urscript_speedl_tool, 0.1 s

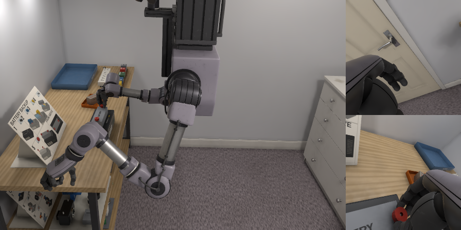R -384 950 1752, 0 100 0, -66 0 75, 16, tips 13 31 124, 22 64 126, 5 61 125, -12 43 56, -28 40 51. L -367 818 905, 1 100 0, 96 0 27, 60, tips 15 -9 124, 24 -84 125, 5 -84 125, -11 -40 66, -27 -37 59. Base. Camera 1099, 2 50 87, 100 -4 0

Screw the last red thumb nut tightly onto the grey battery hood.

speedl(in_tool([0.000, 0.000, 0.000, -0.03, -0.03, 1.82]), a=5) # right
rq_move(250) # right
set_thumb([-0.012, -0.023, 0.001]) # right
set_index([0.000, 0.011, 0.000]) # right
set_middle([0.000, 0.000, 0.000]) # right
set_ring([0.000, 0.000, 0.000]) # right
set_little([0.000, 0.000, 0.000]) # right
speedl(in_tool([0.000, 0.000, 0.000, 0.00, 0.00, 0.00]), a=5) # left
rq_move(95) # left
set_thumb([0.000, 0.000, 0.000]) # left
set_index([0.000, 0.000, 0.000]) # left
set_middle([0.000, 0.000, 0.000]) # left
set_ring([0.000, 0.000, 0.000]) # left
set_little([0.000, 0.000, 0.000]) # left
set_base([0.002, 0.003, 0.01])
